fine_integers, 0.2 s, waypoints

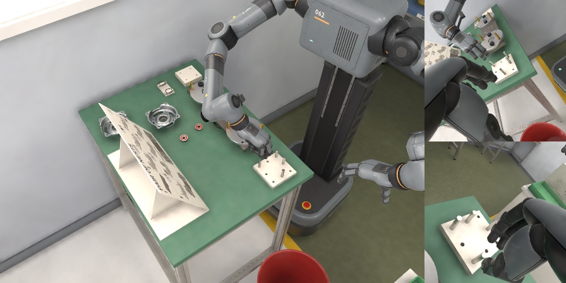R 487 23 98, -2 7 -100, -30 95 7, 23, tips 17 27 123, 25 66 124, 6 67 125, -13 40 66. L 449 381 242, 0 0 -100, 0 100 0, 96, tips 17 13 122, 29 -106 123, 6 -107 125, -18 -107 121. Base. Camera 1110 502 1124, -41 -47 -78, -74 68 -3
48696,2328,9784,4806,-30890,-1067,2270,1711,2728,12327,2529,6635,12417,560,6660,12467,-1312,4027,6623,44888,38079,24171,59,-31414,6,9600,1694,1268,12195,2906,-10601,12348,560,-10693,12458,-1799,-10700,12100,0,0,0

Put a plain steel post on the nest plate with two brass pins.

48808,3379,6369,4748,-30967,-1151,2281,1721,2670,12322,2526,6702,12432,560,6667,12464,-1329,4025,6634,44888,38025,24189,61,-31410,14,9600,1694,1266,12196,2906,-10599,12348,560,-10692,12458,-1799,-10700,12100,0,-2,-4
